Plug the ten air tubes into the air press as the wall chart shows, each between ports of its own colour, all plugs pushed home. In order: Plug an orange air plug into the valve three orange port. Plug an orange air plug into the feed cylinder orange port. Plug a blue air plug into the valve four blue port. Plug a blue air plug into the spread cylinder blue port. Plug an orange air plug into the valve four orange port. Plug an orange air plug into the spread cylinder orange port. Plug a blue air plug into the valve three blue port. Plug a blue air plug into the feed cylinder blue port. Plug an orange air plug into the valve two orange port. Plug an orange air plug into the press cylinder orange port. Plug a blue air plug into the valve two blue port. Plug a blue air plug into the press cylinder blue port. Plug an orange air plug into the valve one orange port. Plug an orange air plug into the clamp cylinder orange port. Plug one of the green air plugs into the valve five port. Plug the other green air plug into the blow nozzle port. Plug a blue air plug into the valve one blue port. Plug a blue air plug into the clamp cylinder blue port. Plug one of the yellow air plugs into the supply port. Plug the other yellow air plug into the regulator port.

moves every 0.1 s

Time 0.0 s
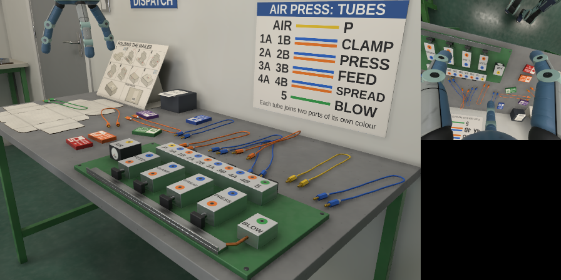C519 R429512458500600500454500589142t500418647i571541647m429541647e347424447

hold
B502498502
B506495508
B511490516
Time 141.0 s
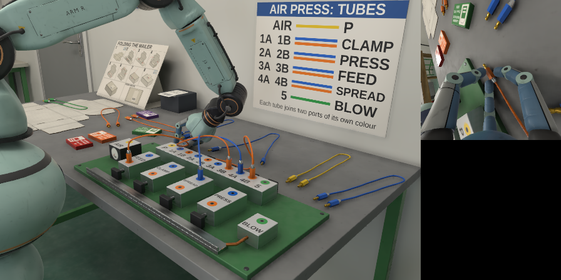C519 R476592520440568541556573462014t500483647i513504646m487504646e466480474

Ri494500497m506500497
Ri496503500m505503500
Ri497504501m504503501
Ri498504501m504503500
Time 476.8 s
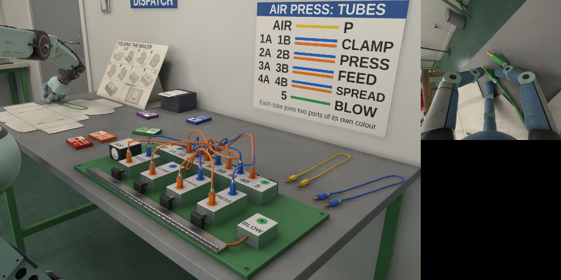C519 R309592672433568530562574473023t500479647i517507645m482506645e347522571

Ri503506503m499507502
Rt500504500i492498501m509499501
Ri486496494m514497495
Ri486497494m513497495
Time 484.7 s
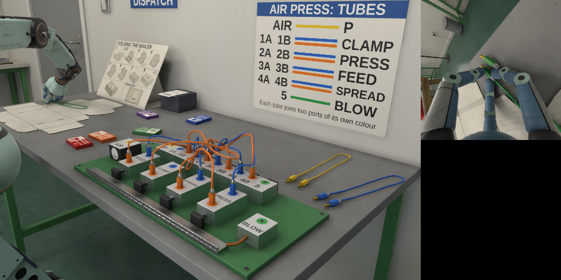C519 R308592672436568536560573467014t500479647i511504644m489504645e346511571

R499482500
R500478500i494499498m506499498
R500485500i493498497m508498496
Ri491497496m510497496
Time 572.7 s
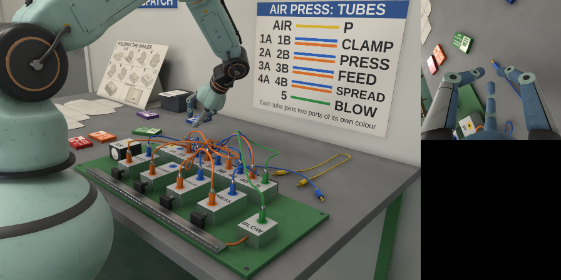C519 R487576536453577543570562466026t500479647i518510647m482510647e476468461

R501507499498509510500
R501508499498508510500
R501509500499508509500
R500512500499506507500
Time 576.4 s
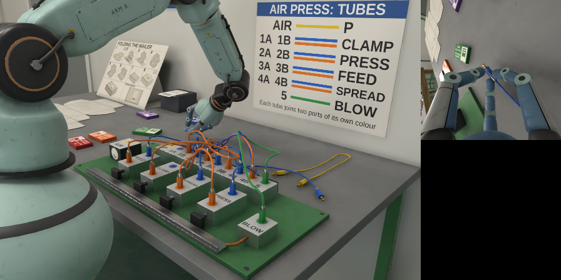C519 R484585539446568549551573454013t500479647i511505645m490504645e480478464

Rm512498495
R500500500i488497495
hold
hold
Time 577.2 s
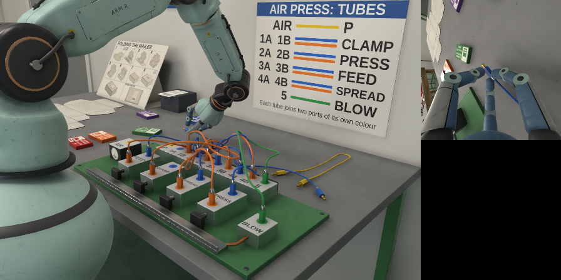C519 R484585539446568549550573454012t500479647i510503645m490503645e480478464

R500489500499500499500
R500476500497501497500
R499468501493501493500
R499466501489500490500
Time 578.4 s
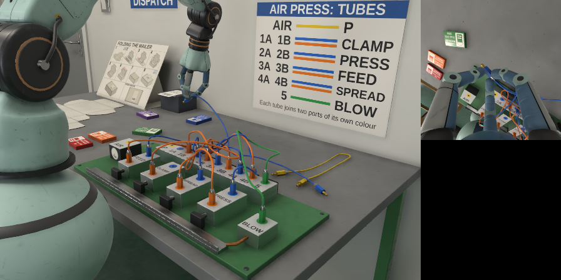C519 R483554530483598514568522430012t500479647i510503645m490503645e457448457

R495493476487501487500
R494496476487501487500
R494498475487501487500
R494499474487501487500
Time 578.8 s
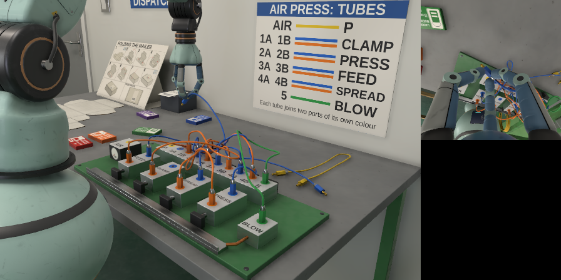C519 R481552519502600495568495427012t500479647i510503645m490503645e450443455

R495500474487501487500
R495502474487501487500
R494503474487501486500
R494505472487502486500
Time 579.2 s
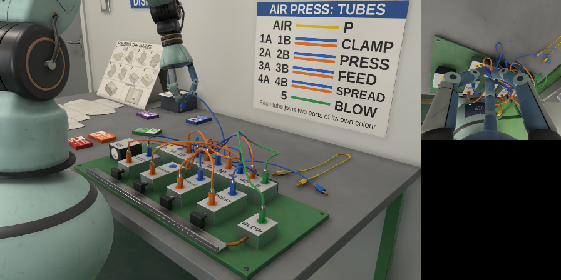C519 R480552507522595477563468429012t500479647i510503645m490503645e445441455

R494509470488502487500
R494513471488501488500
R495519475489500489500
R496525481492501491500
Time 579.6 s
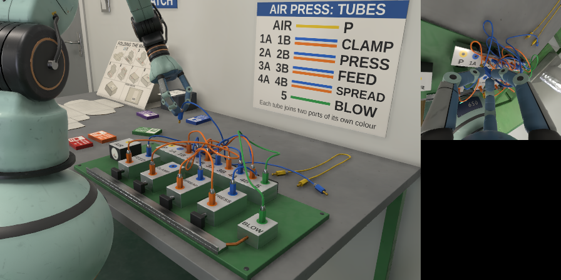C519 R478558495538584461553446435012t500479647i510503645m490503645e441444459

R497526489496501495500
R499523496498500498500
R500514499
hold
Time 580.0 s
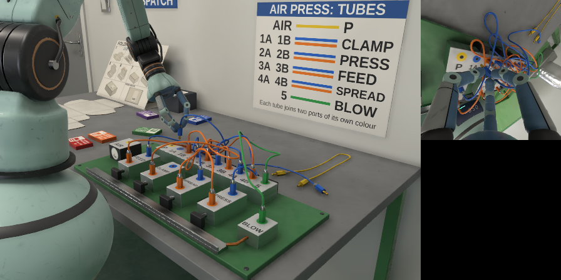C519 R477567492542580457550440437012t500479647i510503645m490503645e441449465

hold
hold
R500500500
hold
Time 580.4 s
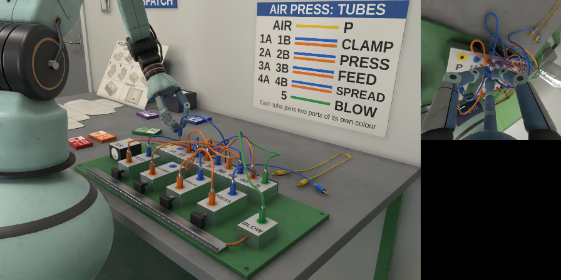C519 R477567492542580457550440437012t500479647i510503645m490503645e441449465

R500502500499500499500
R499505501496500498500
R499506502494500496500
R499507501493500496500
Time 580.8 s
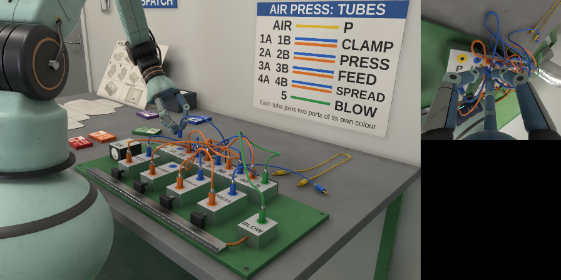C519 R477568492545576453548436441012t500479647i510503645m490503645e441453468

R499507501493500496500
R499508501493500496500
R499507501495500496500
R500506500
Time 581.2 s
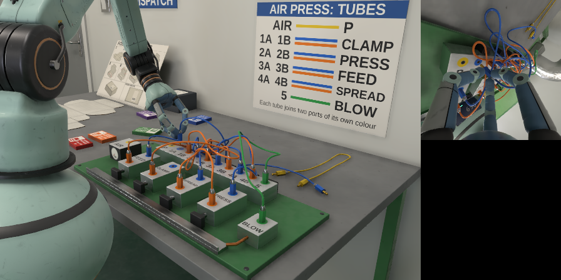C519 R477571492549569446544427447012t500479647i510503645m490503645e440459474

R500505500
R500505499
R500505500
R500505500
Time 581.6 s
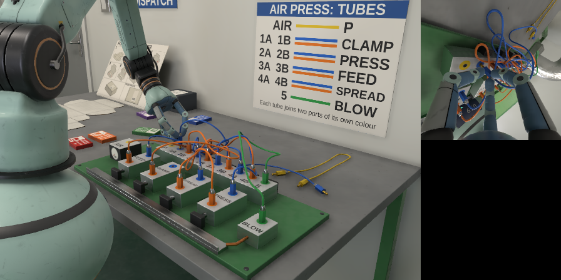C519 R477574492549568446543427447012t500479647i510503645m490503645e440461475

R500504500502500503500
R500503500506500506500
R500503500507500506500
R500502500504500504500
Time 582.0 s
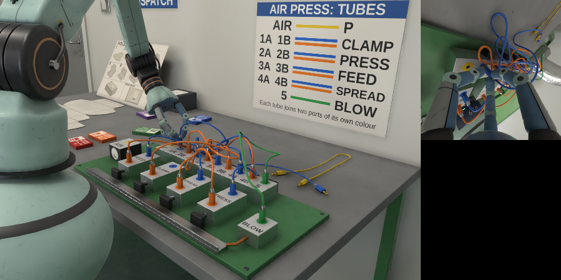C519 R477575492545575451548433443012t500479647i510504645m491504645e441458473

hold
R500501500
hold
R500502499503500502500
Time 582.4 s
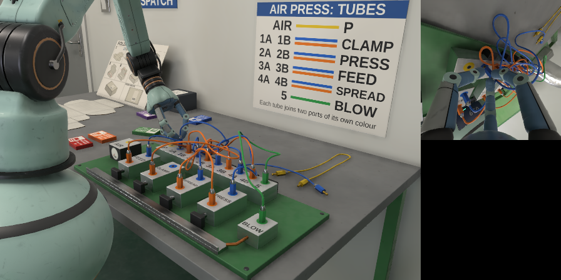C519 R477575492544576451549435442012t500479647i510504645m490504645e441458472

R500503500507500506500
R500505500507500507500
R499508500
R499510501
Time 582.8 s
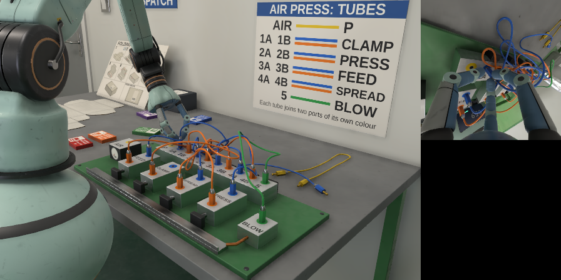C519 R476576493539582458553443437013t500479647i510506645m491506645e443455470

R499512501
R499510500
R500509500
R501509500
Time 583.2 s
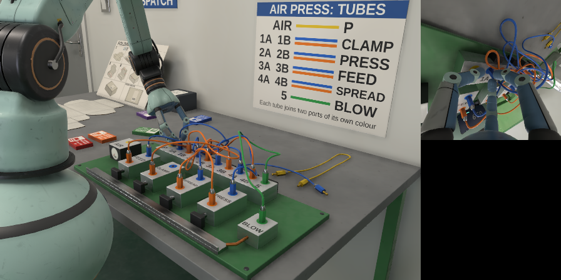C519 R476578493539582457553442438014t500480646i511507646m491509645e443456471

hold
Rt500494502m512495494
Rt500491504
Rt500487505
R500503500t500494502i494498497m506498497
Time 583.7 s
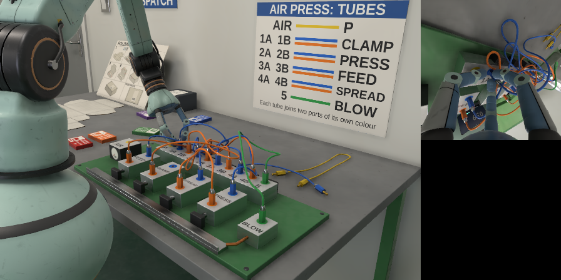C519 R476579493538582458553443437012t500483645i511506646m490507646e443457471

R500501500t500501500i500501500m500501500
R500500500t500498500i502502500m498502500
R500499501t500497500i503502500m497502500
R500498501
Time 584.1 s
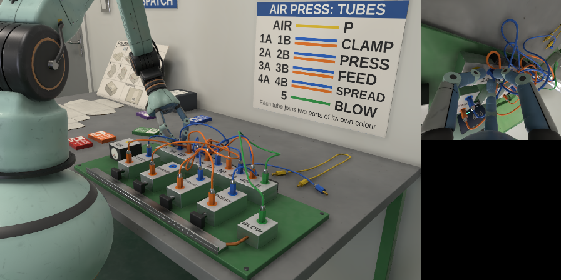C519 R476579493538582458553443437016t500481645i513507646m488508646e443456471

R499497501
R497493503t500501500i503502500m497502500
R495488506t500501501i504503501m496502501
R493481508t500500501i504503501m495502501
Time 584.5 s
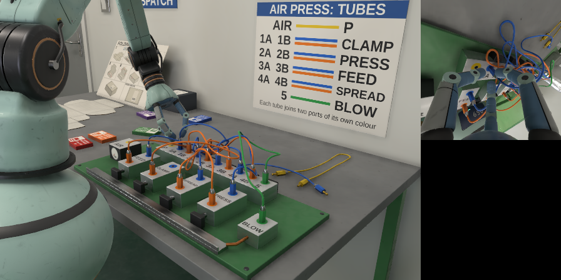C519 R474574495538582458553443437021t500481645i516509646m485510646e442455470

R491474509
R492467508498497502500t500498501i502501500
R495464506495492505500
R504467501492488508500
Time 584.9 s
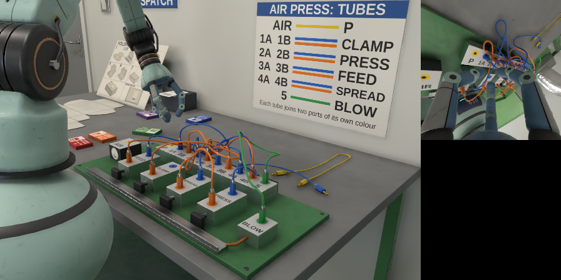C519 R471560498538582457561443445026t500479646i518510646m482511647e439448465

R515474495491486509500
R523482491491486509500
R527489489491487508500
R528493488491487508500
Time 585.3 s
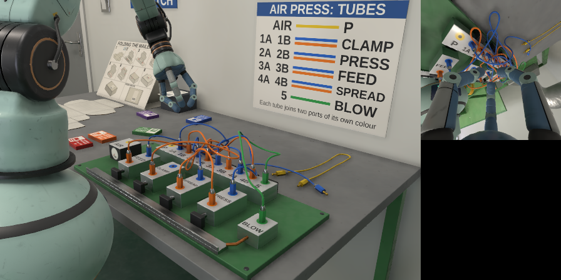C519 R482553494536581454578447467026t500479647i518510646m482511647e443445460

R527495489491486509500
R526497489492486509500
R526498489492487509500
R526499489492487509500
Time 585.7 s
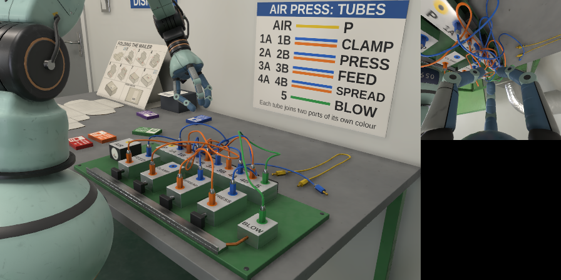C519 R493551489534580451590457491026t500479647i518510646m482511647e448444458

R525500490492486509500
R525500490492486510500
R524500490492487510500
R524500490492487509500
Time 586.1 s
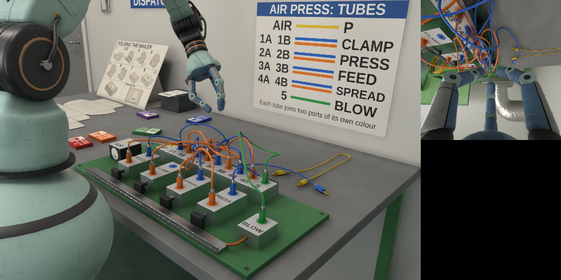C519 R504551484532579448595471514026t500479647i518510646m482511647e454446457

R524500490492486509500
R524500490492486510500
R523500490492487510500
R523500490493487510500
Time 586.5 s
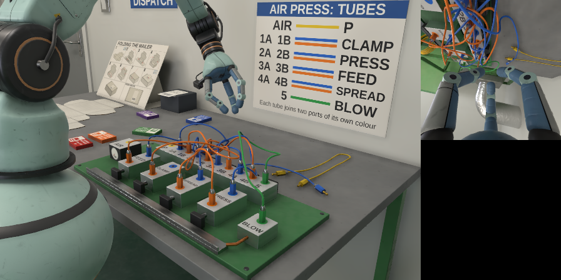C519 R515551480531578445592489536026t500479647i518510646m482511647e459448456

R523500491493487511500
R524500490492487511500
R523500490492487510500
R523500491493487510500
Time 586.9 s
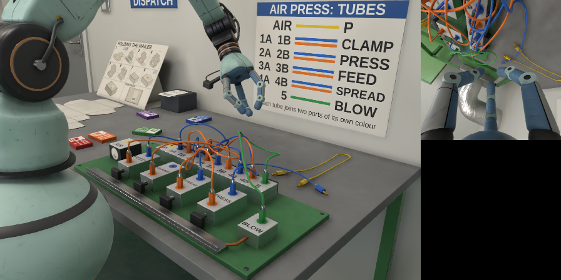C519 R525551475529576443583509554026t500479647i518510646m482511647e465451455

R523501490493487511500
R524500490493488511500
R524500491493487511500
R523502491493487511500
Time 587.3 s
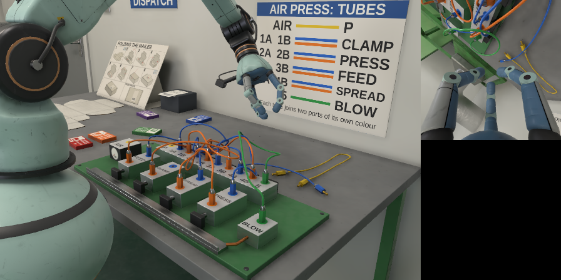C519 R536551471527575440568529567026t500479647i518510646m482511647e471455455

R523502490493488511500
R524503489494488511500
R525505490494487511500
R525507490493487512500
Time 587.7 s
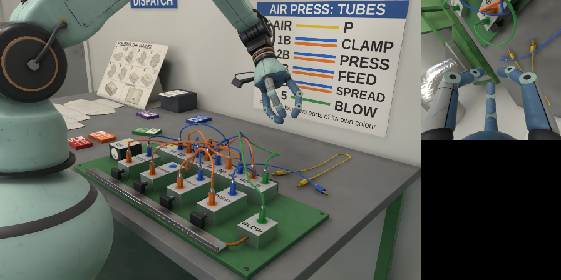C519 R546553466525574437548547574026t500479647i518510646m482511647e477460454

R524508490493488512500
R523510490494488512500
R523513490494487512500
R522517491494487511500
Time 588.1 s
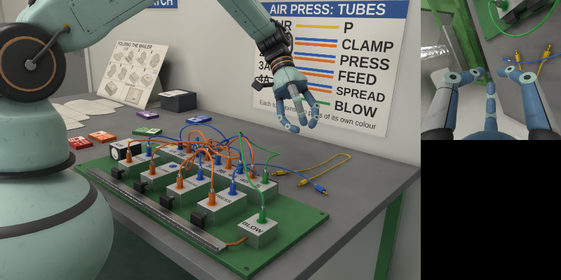C519 R557558462523572435523561576026t500479647i518510646m482511647e484468454

R520522492494488512500
R516526494494488512500
R513529495494488512500
R509532496495488512500
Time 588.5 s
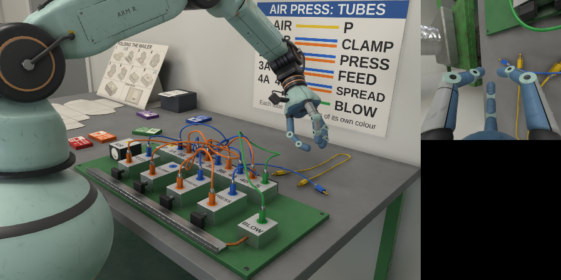C519 R563570459521570432496570572026t500479647i518510646m482511647e491480455

R505535498495488512500
R502534499496491510500
R500531500497495505500
R500522500499498501500
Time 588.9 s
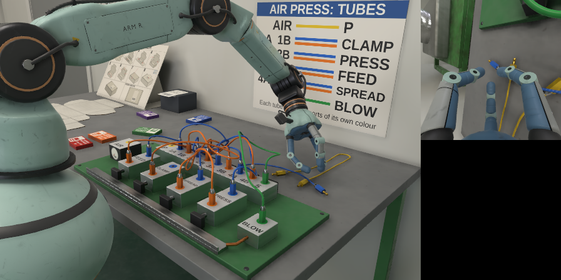C519 R564584458520569431480572566026t500479647i518510646m482511647e494493456

hold
R500501500
hold
hold
R500505492502495501500t500502499i498499499m503498499
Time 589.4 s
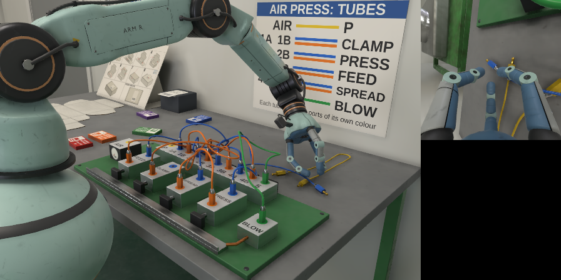C519 R564585458521569431480572566026t500479647i518510646m482511647e494494456

R500509484503491502500t500506498i493496497m507495497
R500511485503492502500t500502499i497499499m503498499
R500512490503494501500t500505498i493496497m506496497
R500512495502496500500t500497502i503502502m496502502
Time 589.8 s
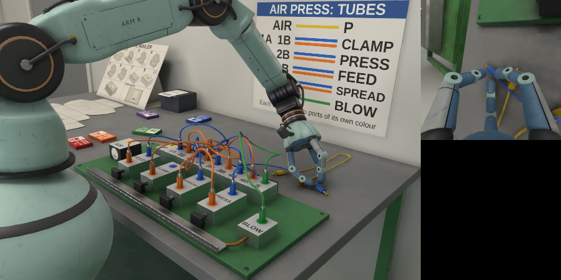C519 R565590453527573437471569567017t500483645i514508645m486508645e494488454

R500510497
R501509498t500497502i505503503
R501508498i503503502
Ri503505502m496504502
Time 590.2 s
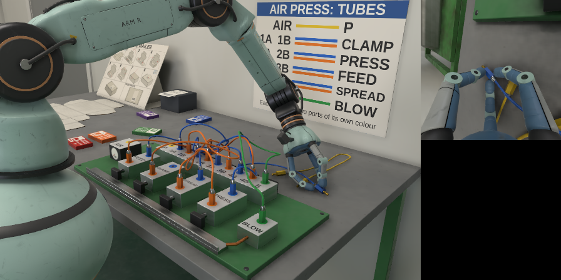C519 R565592452528573438470568567018t500480647i515505645m486505644e495489454

Ri504507503m496506503
Ri504508503m495508503
Ri505509504m494509504
Ri505510504m494510504
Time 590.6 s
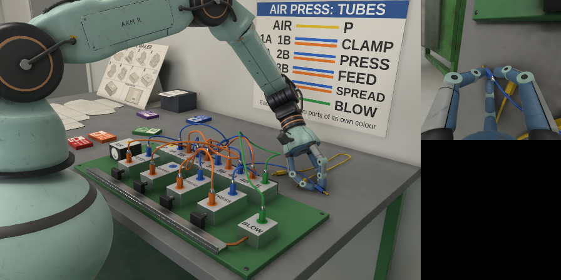C519 R565592452528573438470568567018t500480647i515505645m486505644e495489453

R500504498i505511504m493510505
R500502499i506512504m493511505
R500504500i506512504m492511505
R500508500i507512504m492511505
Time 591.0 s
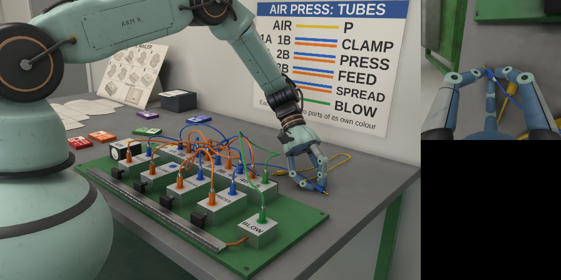C519 R565592452528573438470568567019t500480647i515507646m486507645e495489453

Ri507513504m491511505
Ri507514504m490512505
Ri508515504m489513505
Ri508516504m489514505
Rm488515505
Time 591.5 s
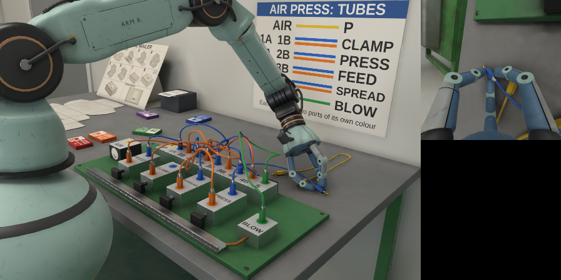C519 R565592452528573438470568567019t500480647i516506646m486507645e495489454

R499505500i509517504m487515505
R498503501i509518504m487516505
R499505502m487516505
R499509502m488516505
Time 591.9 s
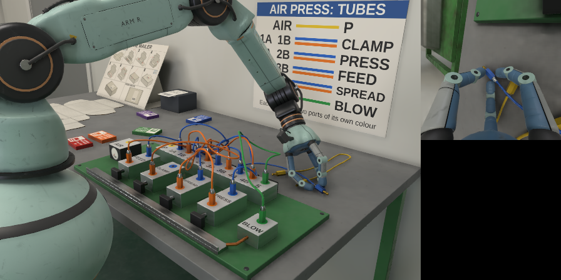C519 R565592452528573437470569566022t500480647i516509646m484508646e495488454

Ri509517505
R500509501i510517505m488516505
R500509501i510518505m488517505
Rm487518505
Rt500499500i498504503m500505503
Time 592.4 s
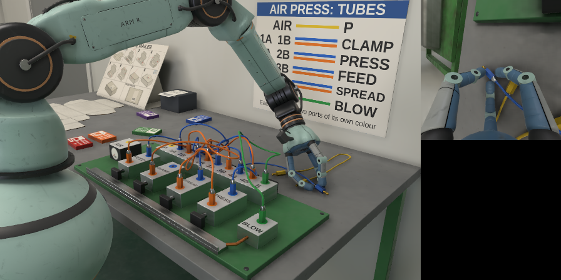C519 R564592452528573437471569566021t500480647i516508646m484508646e495489454

Ri487494494m514494494
hold
Ri489497495m513497495
Ri496501499m504501499
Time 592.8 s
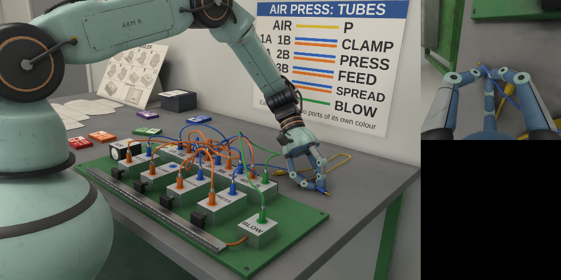C519 R564593453528573438470568567011t500479647i510500642m491501642e495490454

Ri498502501m502501501
hold
Ri499500501m501500501
Rm500501501
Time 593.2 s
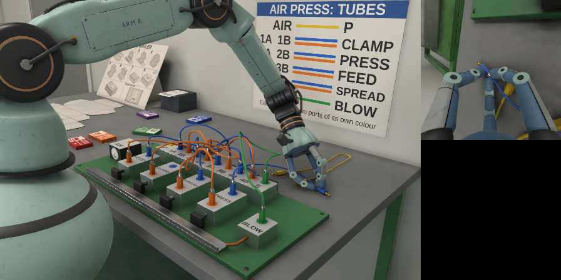C519 R564593453528573438470568567011t500479647i511500644m491500643e495490454

hold
Ri499500501m499501502
Ri500500501m498501502
Ri502500501m497501502
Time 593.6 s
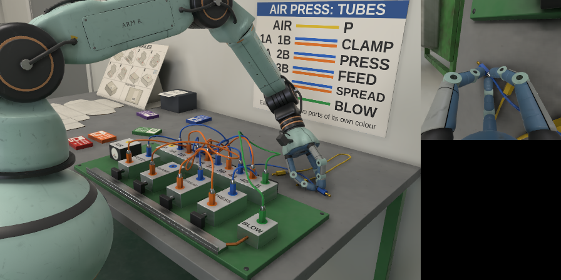C519 R564593453528573438470568567011t500479647i511499645m491499644e495490454

R500502499
R500500499i500501501m499501501
R500498499t500499500i500501500m500501500
R500497500t500497500i502502500m498502500
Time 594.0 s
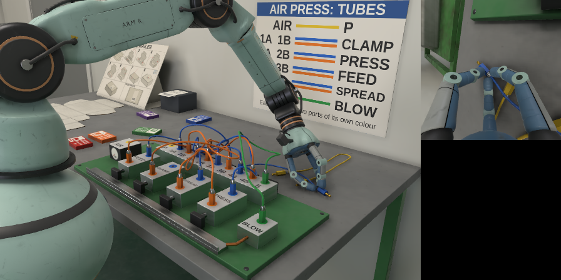C519 R564593453528573438470568567013t500479647i512499645m490500645e495489454

R499497501t500496500i503502499m497502499
R499496503t500499500i505504500m495504500
R498495504t500501500i505507501m493507502
R497492506t500502500i504508502m494508502
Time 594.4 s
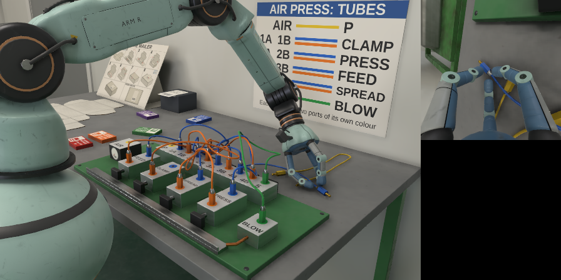C519 R564591454528573438470568567020t500477647i516503645m486503644e494488454

R496488509t500502500i503507502
R496486510m498504501
R496487510
R497491507i500501500
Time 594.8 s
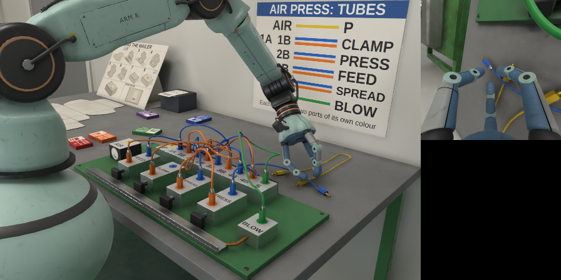C519 R562586458528573438470568567026t500479647i519509647m482509646e492485455

Ri500501500
hold
hold
R504503490t500503499i497499499m502499499
